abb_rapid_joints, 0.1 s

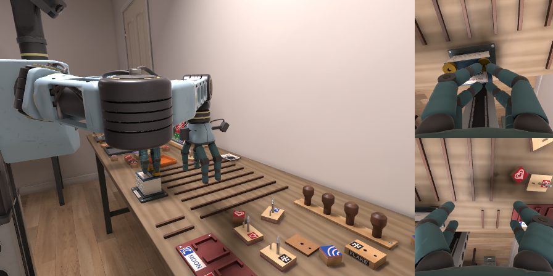R joints 73 72 -72 124 -93 95 -39, 392 -272 127, -1 1 -100, 0 -100 -1, 94, tips 19 -55 131, 19 55 131, -19 55 131, -19 -55 131. L joints 95 2 -99 104 -87 81 3, 312 -83 99, -1 0 -100, -15 -99 0, 5, tips 18 11 131, 19 -11 131, -19 -10 131, -19 11 131. Torso joints 710. Base. Camera 90 -822 357, 50 84 -22, 85 -52 -4
T_ROB_R: MoveAbsJ [73.2,72.3,-71.9,124.1,-92.7,94.5,-38.9], vmax, fine, tool0;
T_ROB_R: g_MoveTo 94.1;
T_ROB_R: Set_thumb [18.5,-55.0,131.1];
T_ROB_R: Set_index [18.6,55.3,131.1];
T_ROB_R: Set_middle [-18.6,55.5,131.2];
T_ROB_R: Set_ring [-18.6,-55.2,131.4];
T_ROB_L: MoveAbsJ [94.9,2.0,-98.6,104.3,-86.9,80.6,2.8], vmax, fine, tool0;
T_ROB_L: g_MoveTo 5.4;
T_ROB_L: Set_thumb [18.5,10.8,130.8];
T_ROB_L: Set_index [18.6,-10.8,131.3];
T_ROB_L: Set_middle [-18.6,-10.5,131.1];
T_ROB_L: Set_ring [-18.6,10.6,130.7];
Set_torso [710.4];
Set_base [0.0,0.0,0.0];

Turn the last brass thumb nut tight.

T_ROB_R: g_MoveTo 94.4;
T_ROB_R: Set_thumb [18.5,-55.2,131.1];
T_ROB_R: Set_index [18.6,55.8,131.0];
T_ROB_R: Set_middle [-18.6,55.7,131.1];
T_ROB_R: Set_ring [-18.6,-54.9,131.4];
T_ROB_L: MoveAbsJ [95.3,-0.2,-98.9,102.0,-86.7,80.0,38.6], vmax, fine, tool0;
T_ROB_L: g_MoveTo 5.2;
T_ROB_L: Set_thumb [18.5,10.8,131.3];
T_ROB_L: Set_index [18.6,-10.4,131.2];
T_ROB_L: Set_middle [-18.6,-10.4,131.2];
T_ROB_L: Set_ring [-18.6,9.9,130.1];
Set_base [0.1,0.0,0.0];
